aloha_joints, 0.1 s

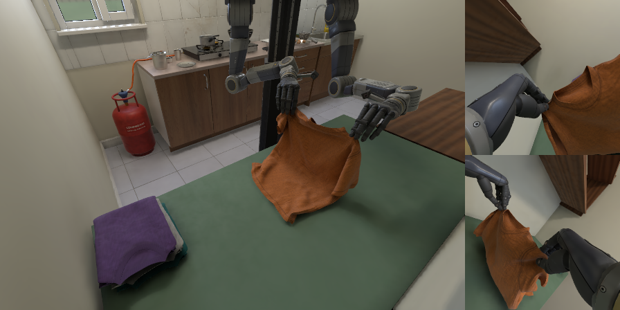R joints -4 4 -52 108 -62 -70 62, 456 3 1005, 61 -5 -79, 78 -7 62, 0, tips 15 40 124, 22 52 126, 3 50 125, -13 47 122, -28 49 109. L joints 19 31 0 68 81 -70 -79, 626 164 1019, 48 -57 -67, -43 51 -74, 0, tips 14 -39 125, 20 -50 126, 4 -50 125, -13 -47 122, -28 -49 109. Torso joints 658. Base. Camera 1181 -131 1354, -79 -9 -61, -10 99 -2
[0.330, 0.539, -0.003, 1.183, 1.421, -1.219, -1.380, 0.00, 0.014, -0.039, 0.125, 0.020, -0.050, 0.126, 0.004, -0.050, 0.125, -0.013, -0.047, 0.122, -0.028, -0.049, 0.109, -0.072, 0.063, -0.907, 1.878, -1.086, -1.223, 1.084, 0.00, 0.015, 0.040, 0.124, 0.022, 0.052, 0.126, 0.003, 0.050, 0.125, -0.013, 0.047, 0.122, -0.028, 0.049, 0.109, 0.658, 0.000, 0.000, 0.000]

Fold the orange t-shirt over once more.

[0.330, 0.539, -0.003, 1.183, 1.421, -1.219, -1.379, 0.00, 0.018, -0.064, 0.114, 0.019, -0.036, 0.119, 0.005, -0.044, 0.122, -0.013, -0.048, 0.122, -0.028, -0.049, 0.109, -0.072, 0.063, -0.907, 1.879, -1.086, -1.224, 1.083, 0.00, 0.018, 0.063, 0.114, 0.020, 0.038, 0.120, 0.004, 0.045, 0.122, -0.013, 0.048, 0.122, -0.028, 0.050, 0.109, 0.658, 0.000, 0.000, 0.000]
